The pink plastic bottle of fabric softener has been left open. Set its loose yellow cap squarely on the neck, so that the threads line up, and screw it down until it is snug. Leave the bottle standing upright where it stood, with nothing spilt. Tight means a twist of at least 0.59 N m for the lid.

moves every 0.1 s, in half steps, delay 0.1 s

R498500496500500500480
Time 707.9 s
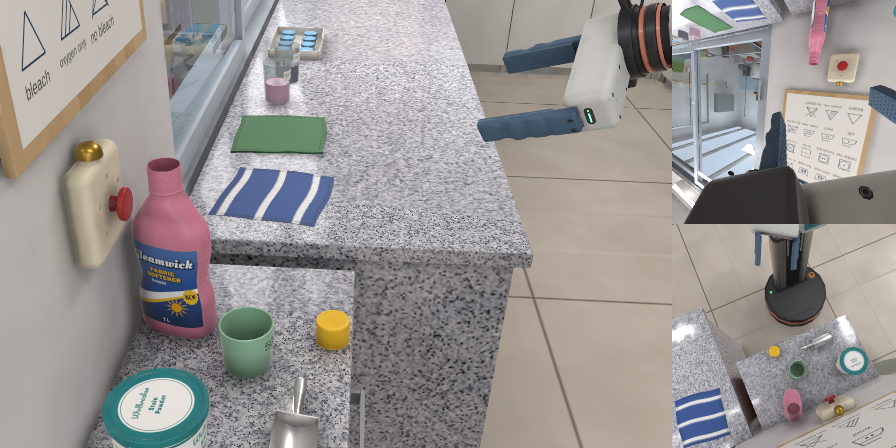C531 R547562437422537550463537415096e639557449

R485506485494494497500
R466516470481486490500
R447526455467480484500
R435534444454476481500
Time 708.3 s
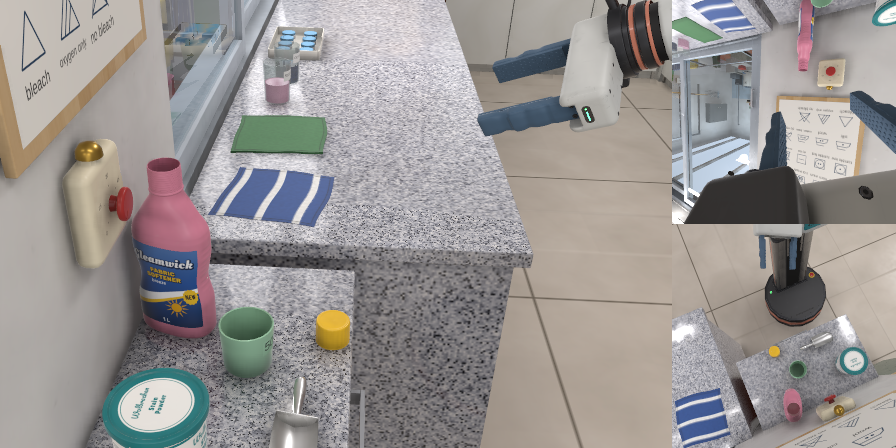C531 R543564433420546540471529409076e636555451

R430538439446478478500
R432538443442482479500
R433536449441488481500
R435536457439492482500
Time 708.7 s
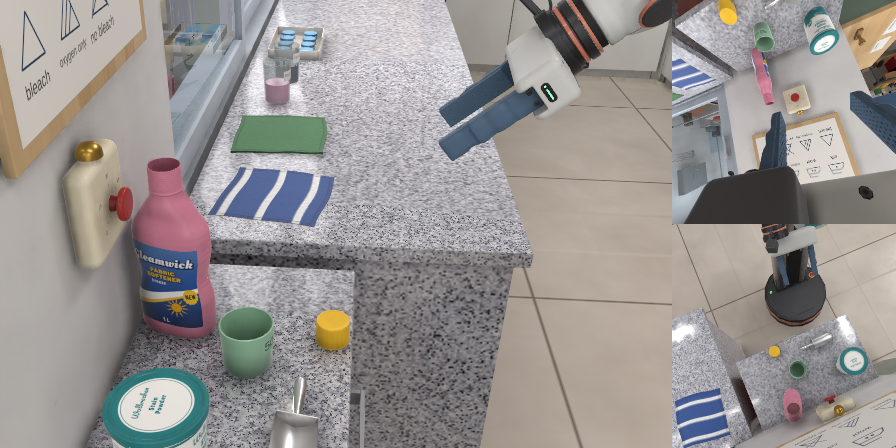C531 R526574420427569500487486402076e619549456

R434538469439498482500
R432542481439506482500
R432548495442514483500
R431554506443518482500
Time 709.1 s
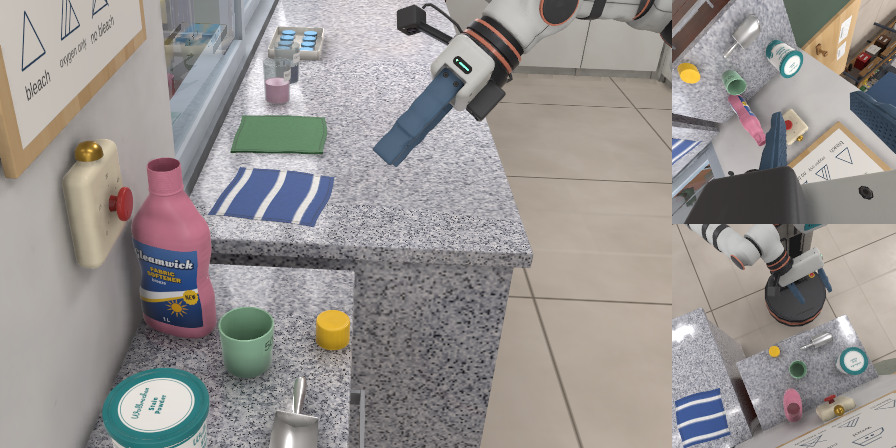C531 R513582417436572473480450416076e608552461

R434560521446524483500
R437570535449532484500
R445578546456536485500
R455584557462536484500
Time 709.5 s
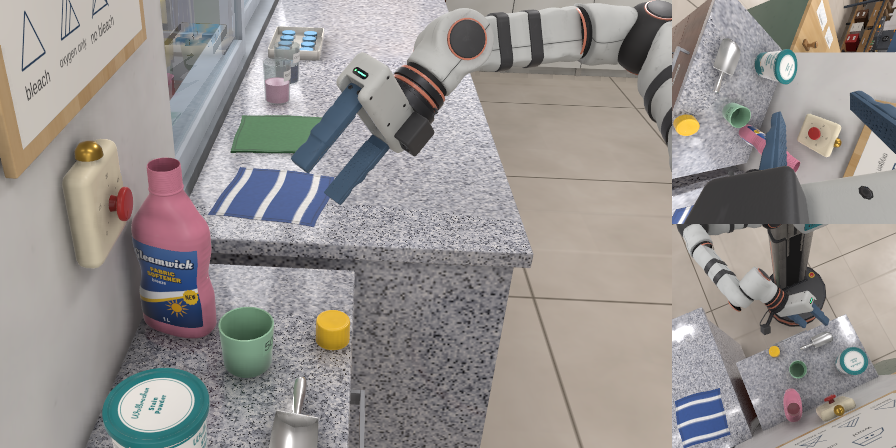C531 R499597423438566457457426448076e598561465

R466586560468536485500
R475588565475538486500
R485576557480532488500
R493556542488524490500
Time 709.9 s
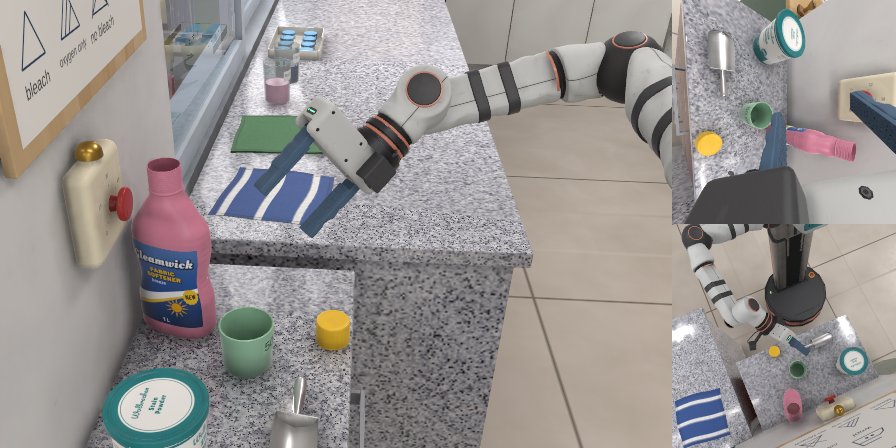C531 R493616437434563459439423481076e594571467

R499532523495514496500
R499510507499506498500
hold
R501500497
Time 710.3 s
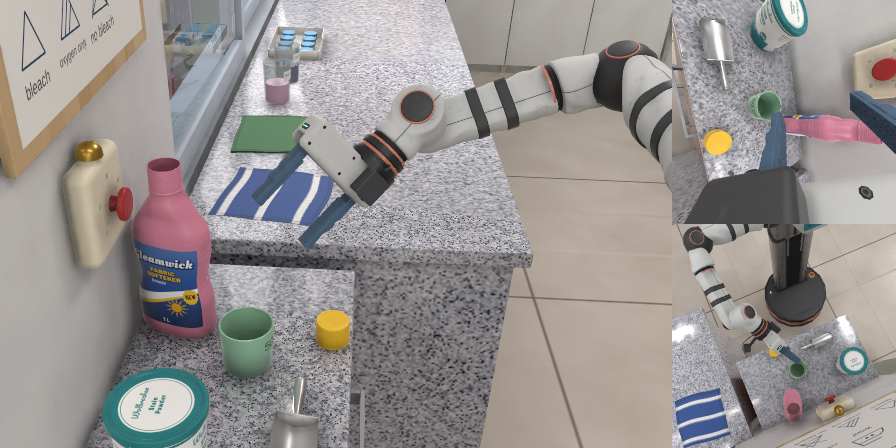C531 R492622442432563462435425490076e594574467

hold
hold
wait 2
R502498495
hold
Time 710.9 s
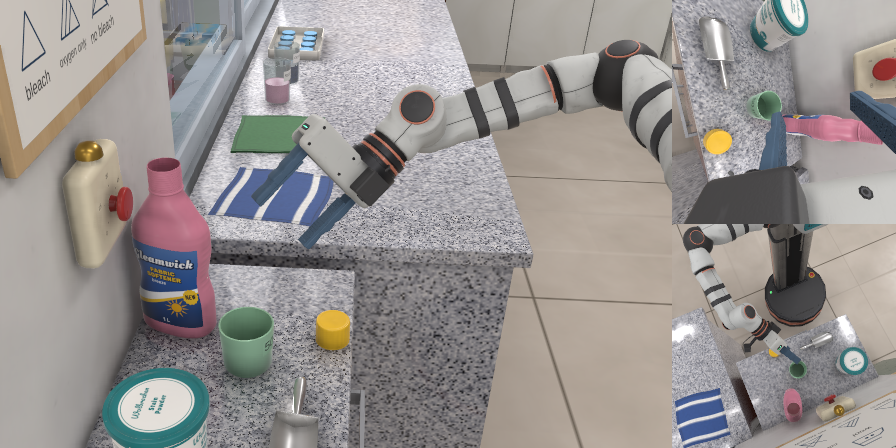C531 R492622442432564462435425490076e594574467

R500498496
hold
hold
hold
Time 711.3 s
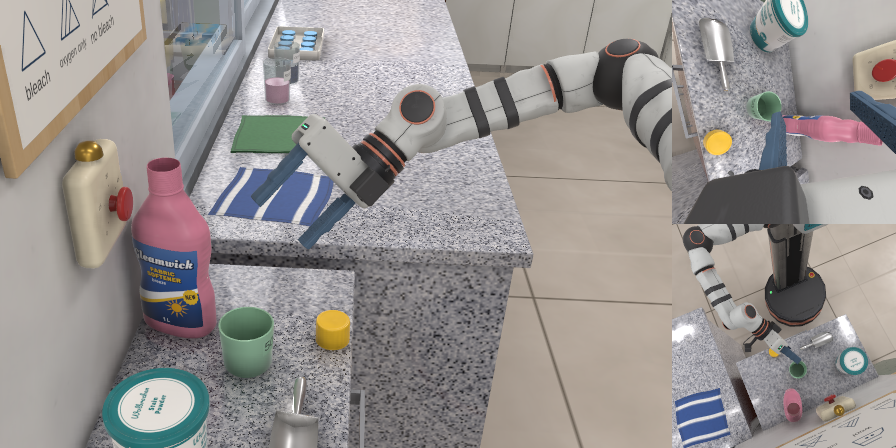C531 R492622442433564462435425490076e594574467

R501498497499502503500
R498498496494504505500
R493498495487508509500
R487500493482514514500
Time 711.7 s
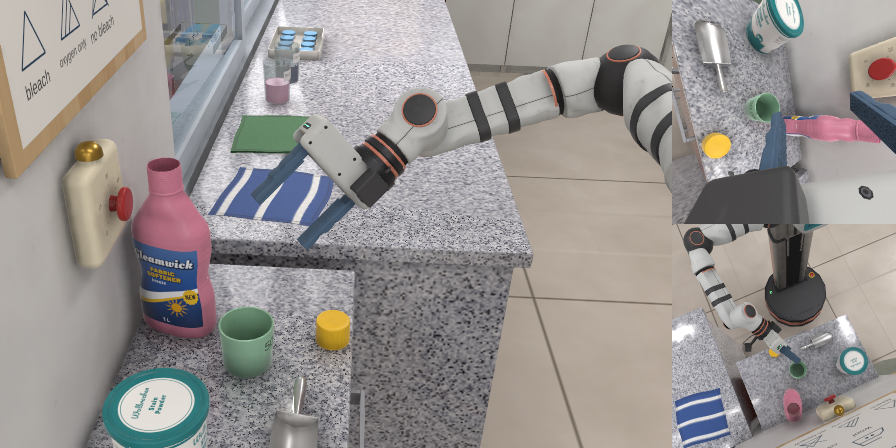C531 R491621441430560462437423494076e595576468

R486498494478518518500
R486496498471524522500
R486496503466530522500
R486498507462536522500
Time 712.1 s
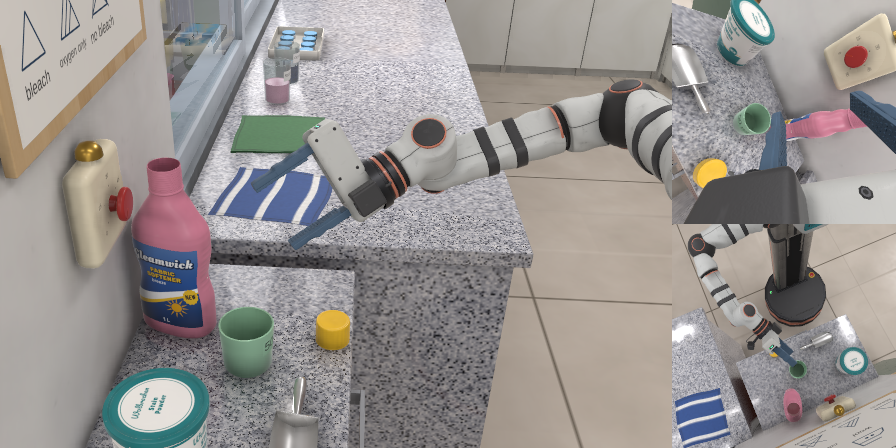C531 R488621441416542465450416520076e599587468

R489500514459542521500
R495504521456546520500
R504512525455548517500
R512522528454550511500e527598443
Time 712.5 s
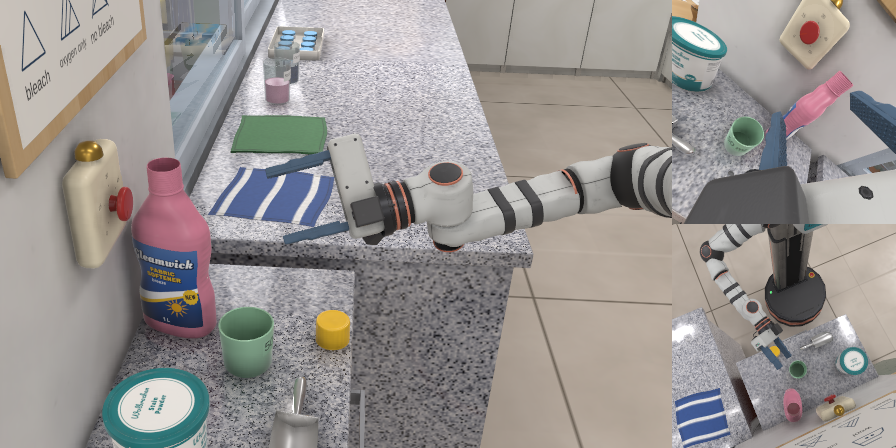C531 R486622446403518485477423559076e605607463

R519532528451552505500
R526544525451550501500
R532552517453548495500
R535558507452544491500
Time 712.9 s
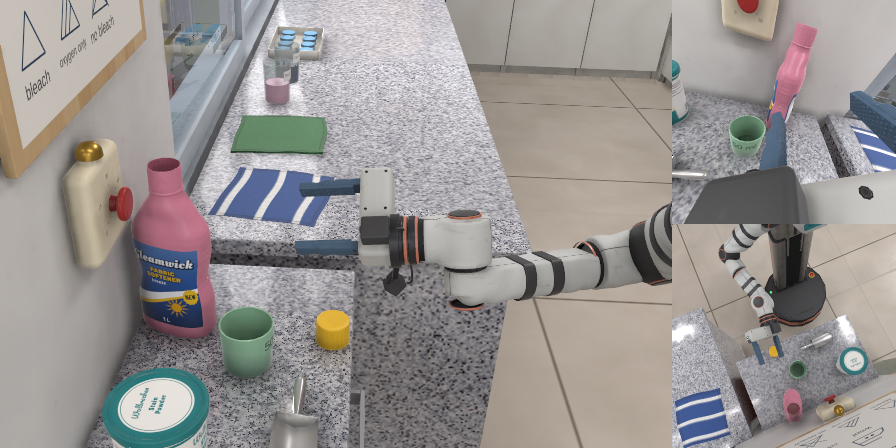C531 R492630452403515518508451587076e610628448

R538562496453538488500
R538560487456534485500
R535556480460528485500
R530550475466522486500
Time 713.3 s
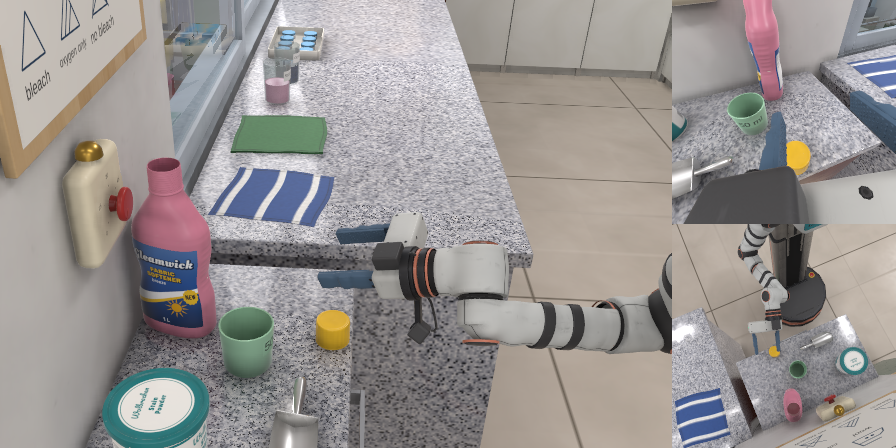C531 R501645450414536537533484593076e612643425

R527540475470516486500
R522532477477512490500
R513522482483508493500
R507512487491504496500
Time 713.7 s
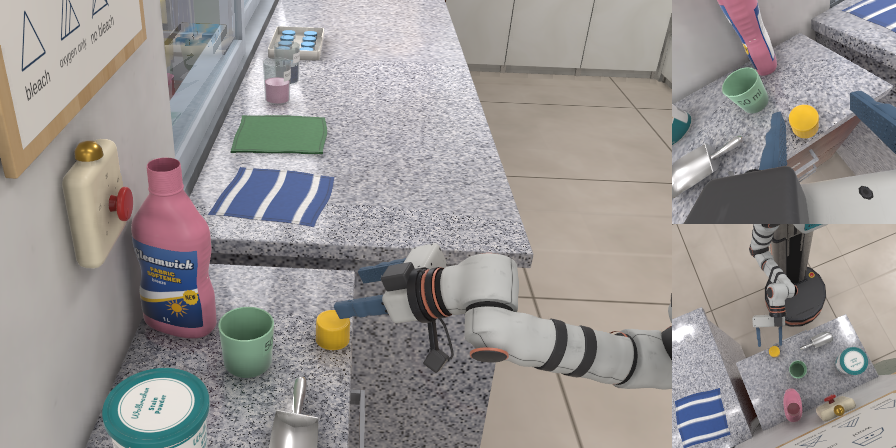C531 R506652445421549537543499590076e612646414

hold
hold
hold
hold
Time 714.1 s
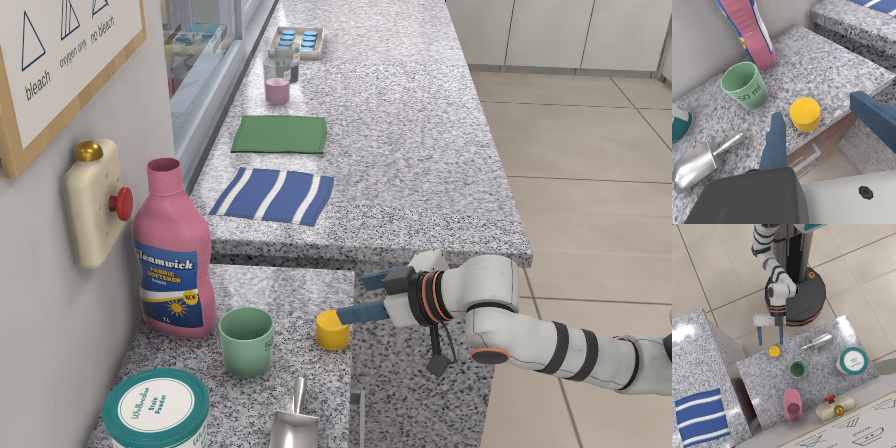C531 R506652445422550537543500590076e612646413

R491518505499498498500
R483536511
R477542512
R477542508
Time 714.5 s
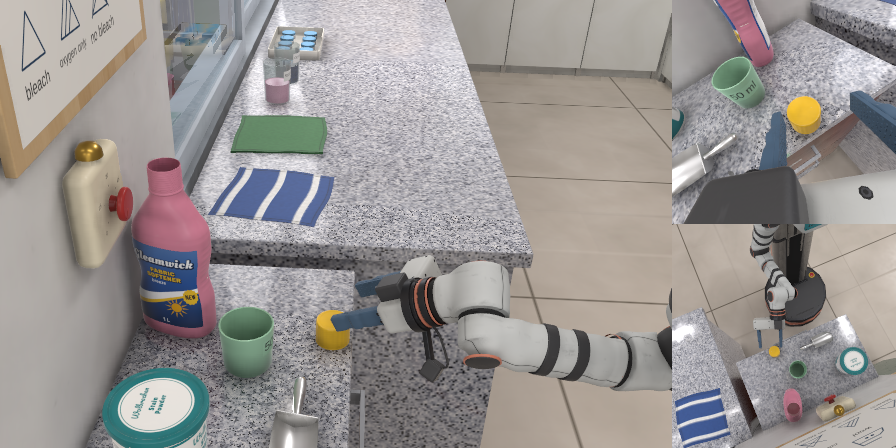C531 R504658447422550536542500591076e611646416

R479536504
R484528504
R488520504
R492514502500500500490
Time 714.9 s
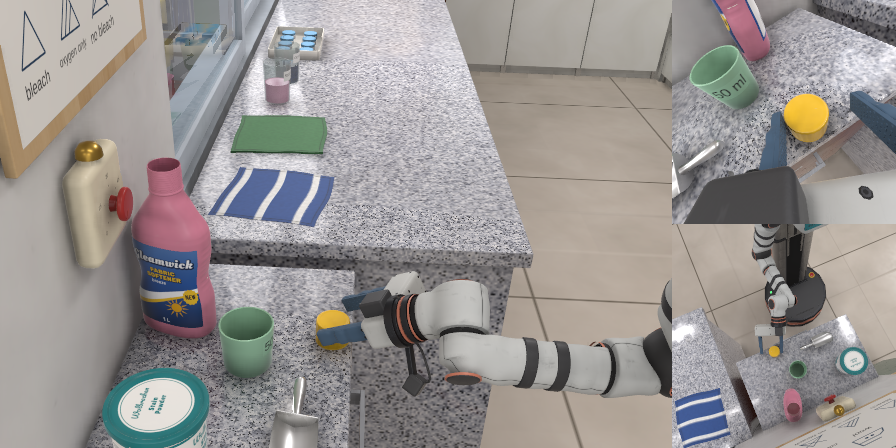C531 R499665448422550536542500591076e608646415

R496506502
R501500502
hold
hold
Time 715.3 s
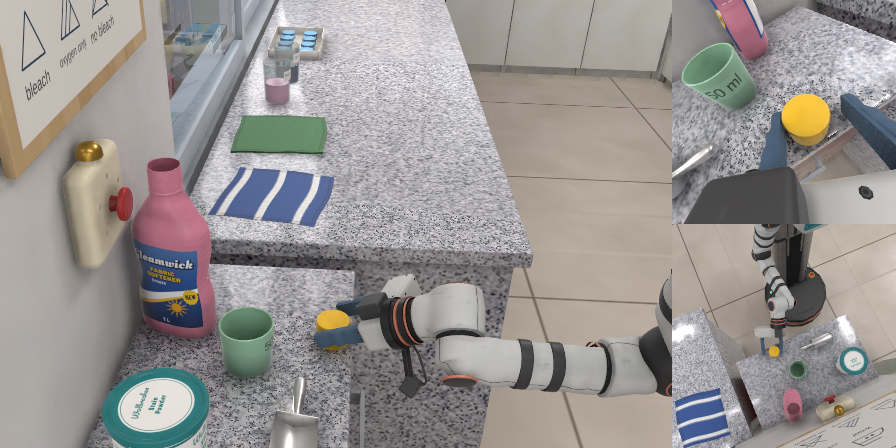C531 R499667449422550536542500591066e607646416

R501500497502500499460
R499500498500500500460
R499500498500500500460
R499500498500500500490
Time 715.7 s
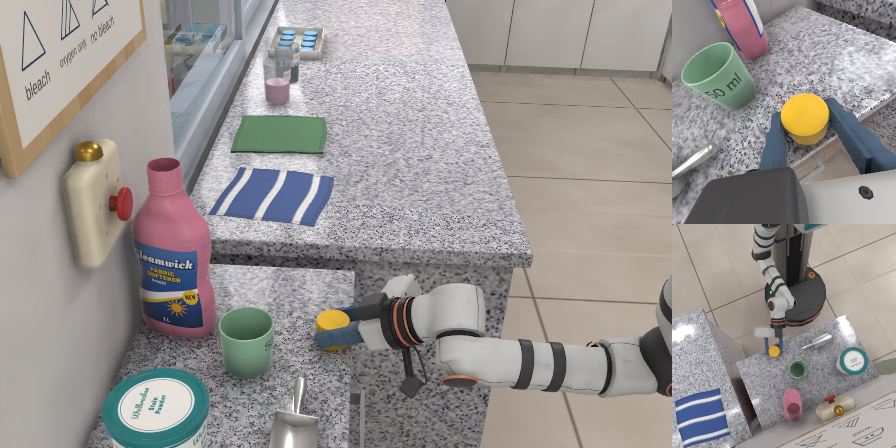C531 R499667449422551536542500591048e607646416

R501498497500500500490
R501498497500500500490
hold
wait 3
R492474497500498500500
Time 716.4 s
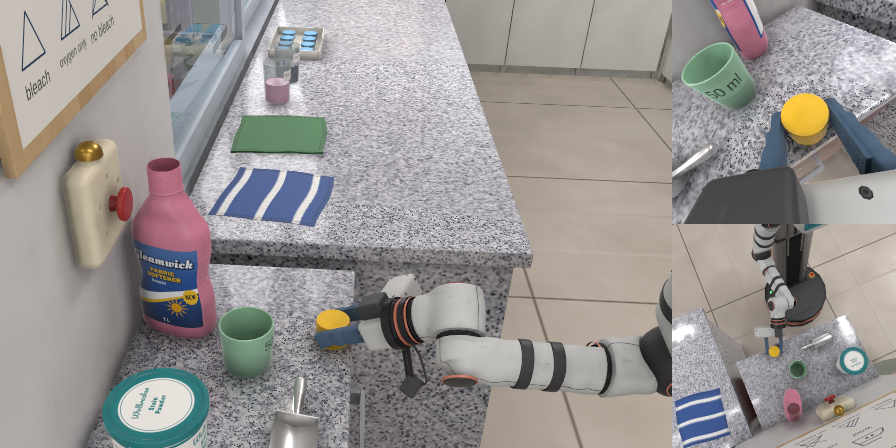C531 R499667449422551536542500591048e607646416

R481444494500494500500
R474420493502488499500
R469402492502484499500
R465396493500482500500
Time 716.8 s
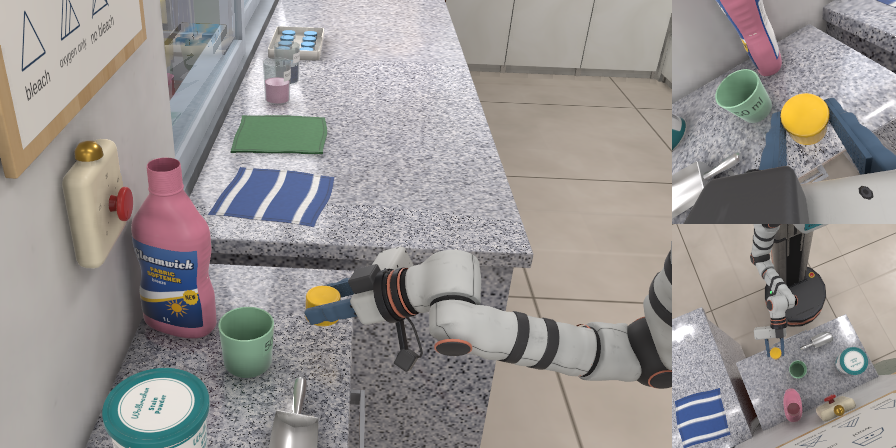C531 R494653448420550531536500593048e603646419

R463396494500480500500
R461398495500478500500
R462398497500476500500
R460398501500476500500
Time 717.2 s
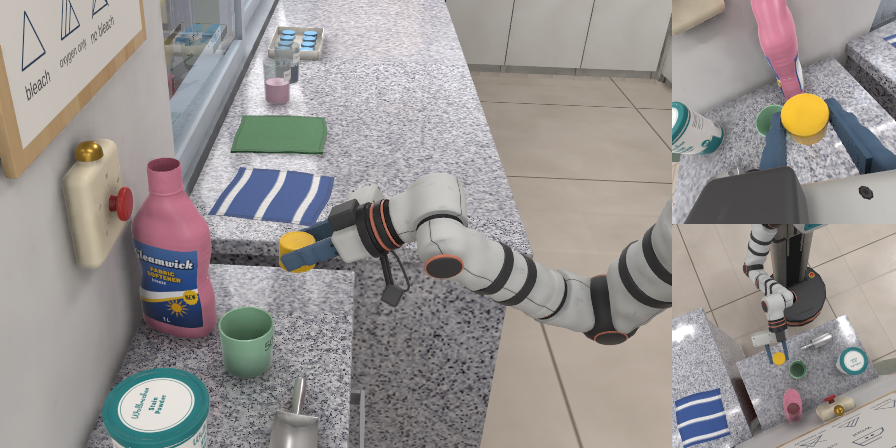C531 R486630448416551518521500598048e591640432

R456400502500476500500
R451404505500476500500
R446408508501474502500
R438414514499474503500
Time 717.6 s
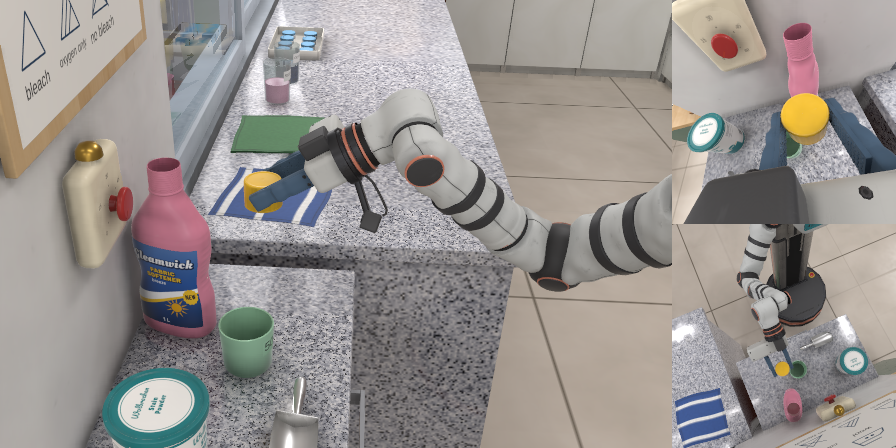C531 R476609449414551501501500600048e576627443

R431422518499474503500
R422436520499474503500
R419452522501476502500
R431472518501482502500
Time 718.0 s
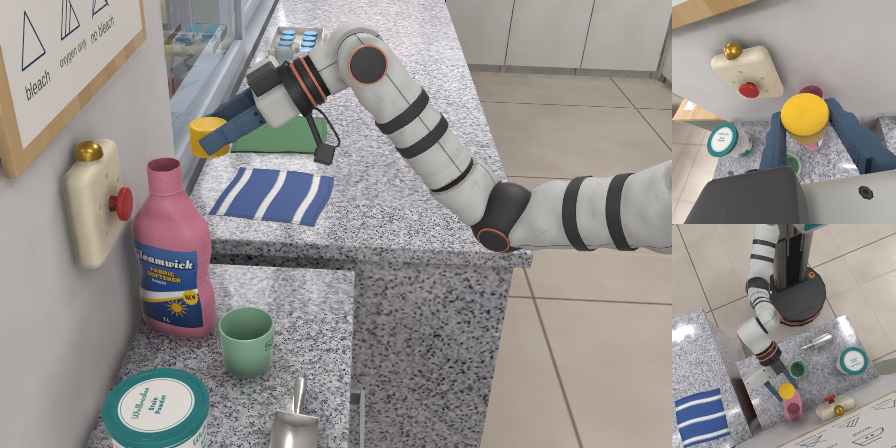C531 R459593454416551481478501598048e556611441

R449488511501488502500
R475496504501494502500
hold
hold
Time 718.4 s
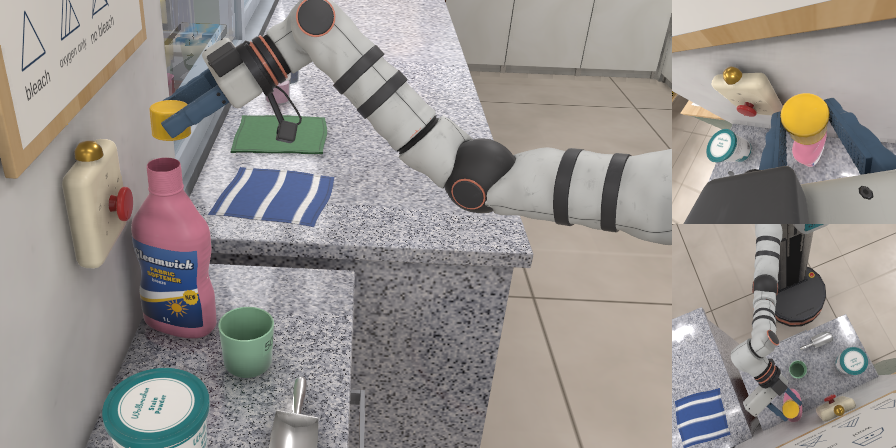C531 R450590457418550473469500595048e545594436

R501502497
hold
R497508495
R489522492501502497500
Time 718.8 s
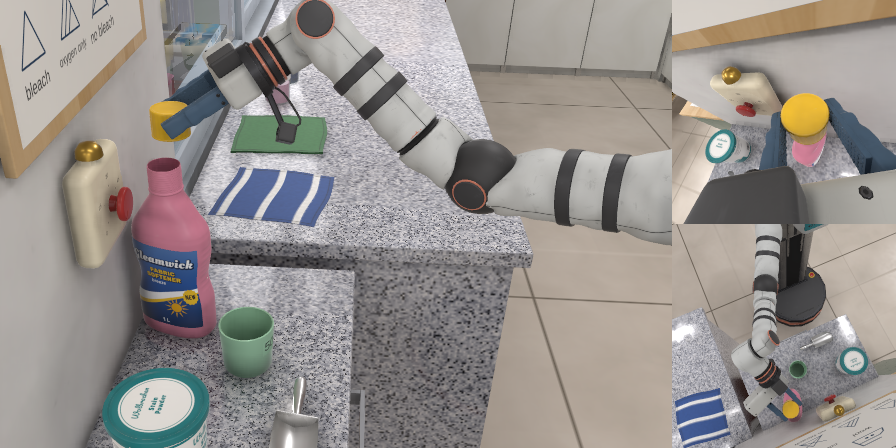C531 R450591457418550474470500595048e545595436

R485532492
R486534491
R493532495
R501526497
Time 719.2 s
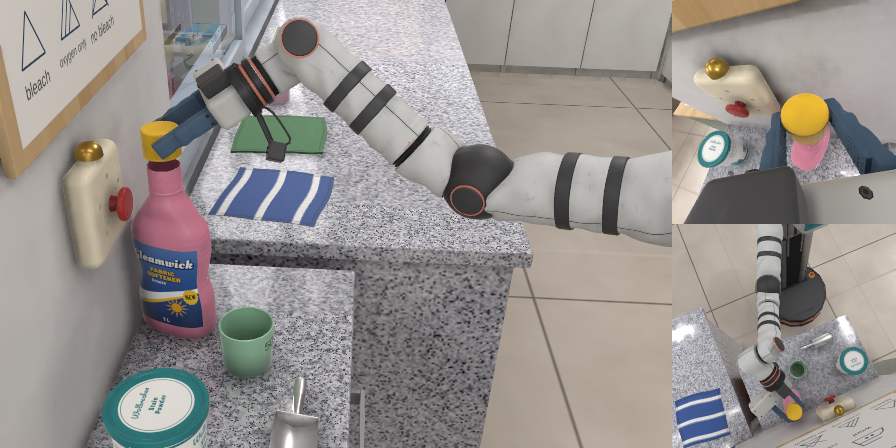C531 R446599455418551474470500595048e545596434

R504520498
R504520498
R503526496
R503536496
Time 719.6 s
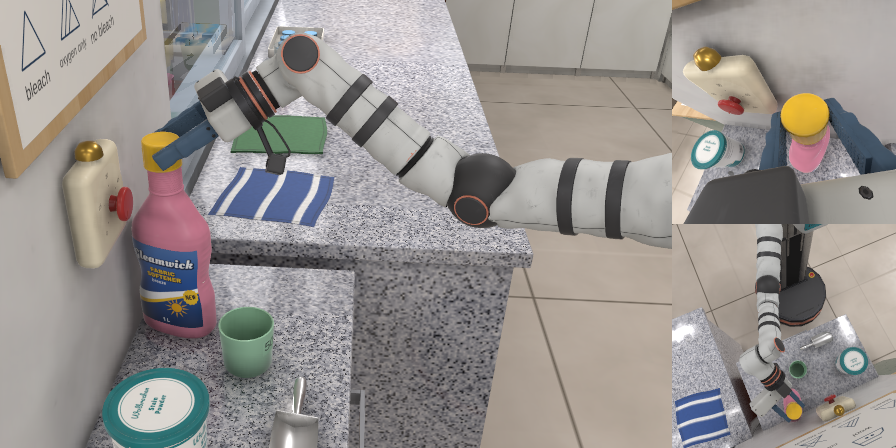C531 R446601455417550475471499596048e545598434

R500546500
R496552502
R490506503499500498500
R488508504499500498500
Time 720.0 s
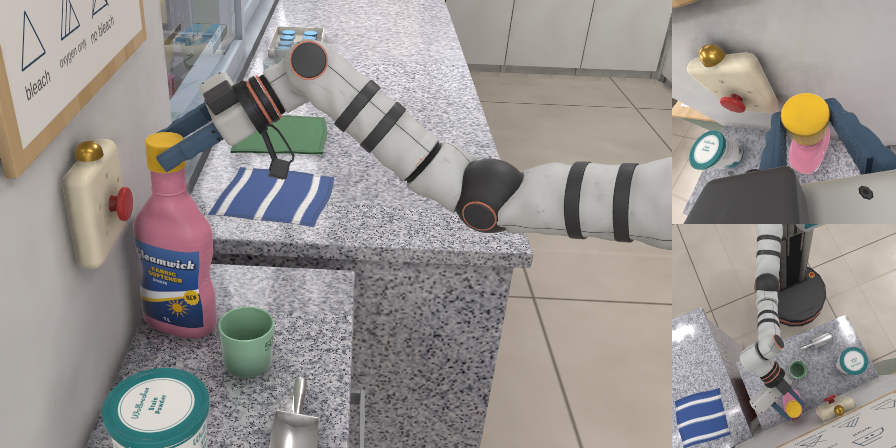C531 R448601455415547475471498596048e546600435

hold
hold
hold
hold
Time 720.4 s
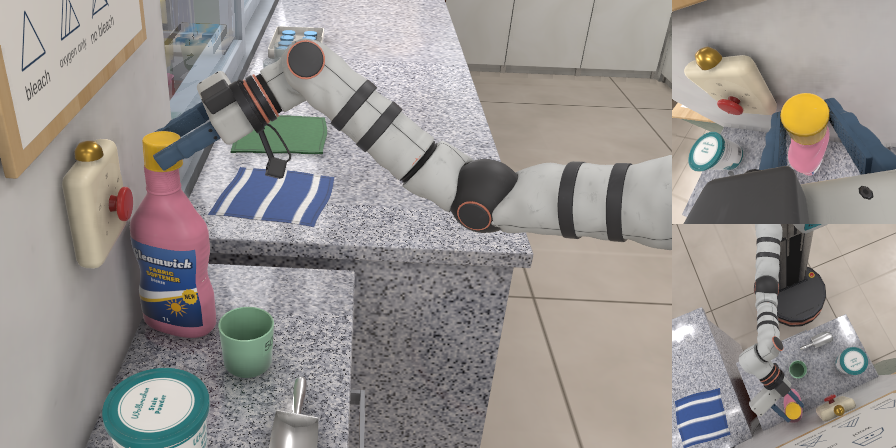C531 R447601456415547475471498596048e546600435

R497504499
R499502498
hold
R500500496
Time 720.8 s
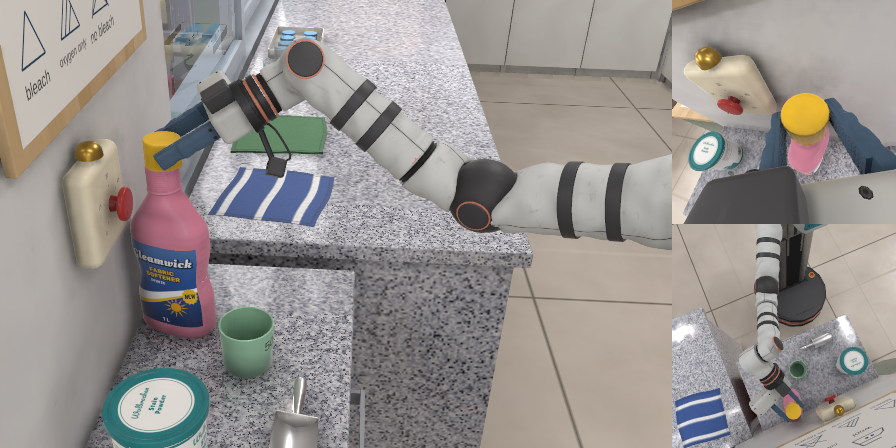C531 R447601456416547475471498596048e546600435

R500496496
R498490496
R500484496499500498500
R504486495498500496500
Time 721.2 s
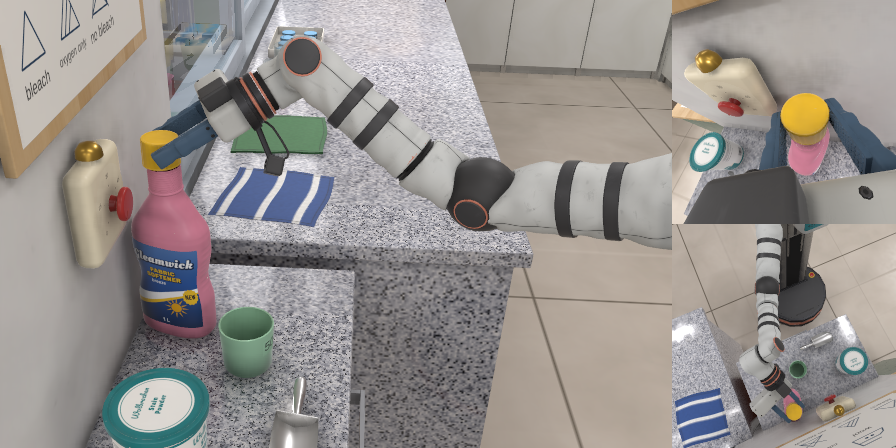C531 R446600456416548475471499596048e546600435

hold
hold
hold
hold
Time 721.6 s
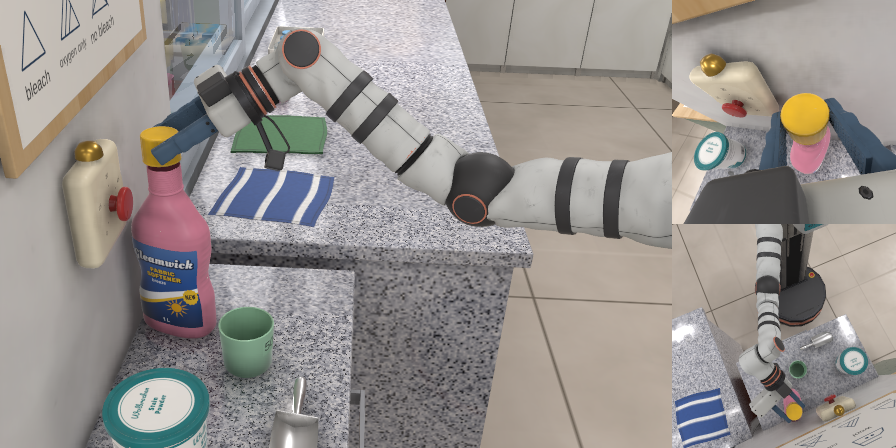C531 R446599455417549474471500596048e545598434

hold
hold
hold
R505500497502500504500
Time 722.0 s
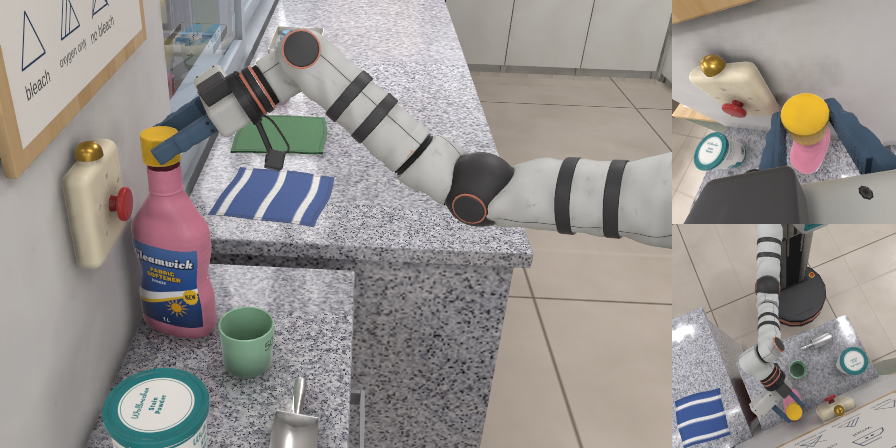C531 R446599455417549474471500596048e545598434

R507502496503498505500
R505504497
R504506498
hold
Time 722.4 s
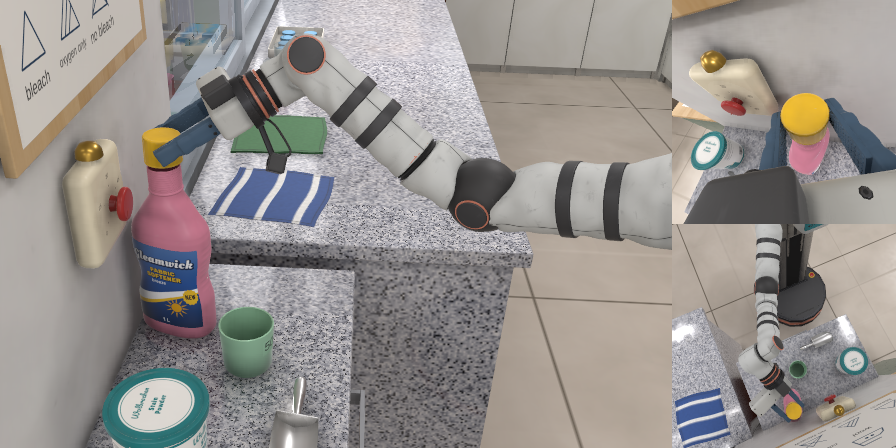C531 R447600455416547474470498595048e546600435

hold
hold
R503498496503502501500
R503500496
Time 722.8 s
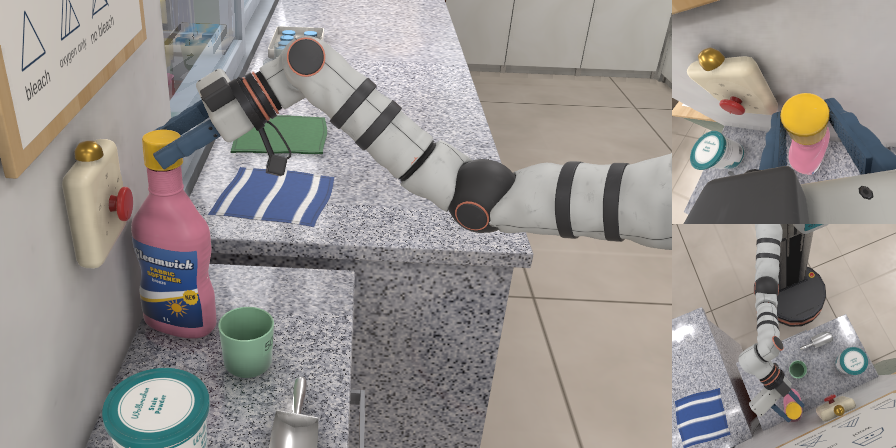C531 R447600456416548475470497595048e547601435

R502504495
R503508496
R504512498
R502516499
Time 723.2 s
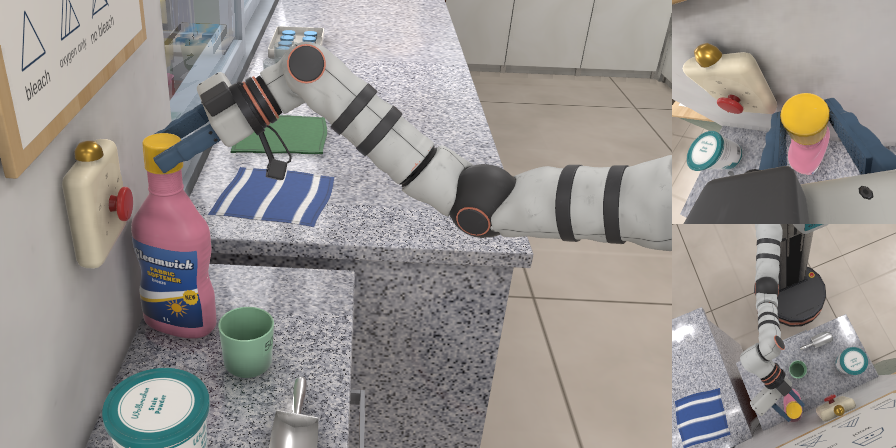C531 R447602455416548476471497596048e547602435

R501518497
R503520496
R503518496
R504512498
